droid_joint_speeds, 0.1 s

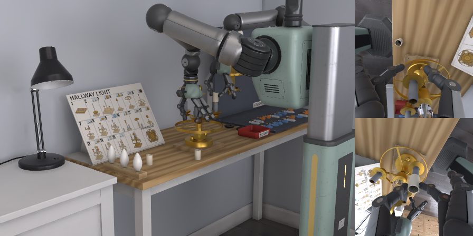R joints 114 38 -102 118 -69 18 -30, 465 -91 240, 2 23 -97, -91 -39 -11, 19, tips 0 -20 144, 23 78 145, 0 17 146, -23 89 140. L joints 114 22 -116 114 -66 13 3, 461 83 160, 1 -1 -100, 100 6 1, 40, tips 0 30 145, 23 -102 130, 0 -28 146, -23 -100 131. Torso joints 696. Base. Camera -858 1639 630, 65 -73 -23, -75 -67 0

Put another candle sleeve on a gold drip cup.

[-0.05, 0.00, -0.03, -0.01, 0.03, -0.05, -0.02, 0.96, 0.000, 0.000, 0.000, 0.000, 0.000, 0.000, 0.000, 0.000, 0.000, 0.000, 0.000, 0.000, -0.25, 0.11, -0.41, 0.33, 0.35, -0.57, 0.11, 0.73, 0.000, 0.034, 0.008, 0.000, -0.046, -0.027, 0.000, -0.049, 0.018, 0.000, -0.029, -0.019, 0.003, 0.000, 0.000, 0.00]
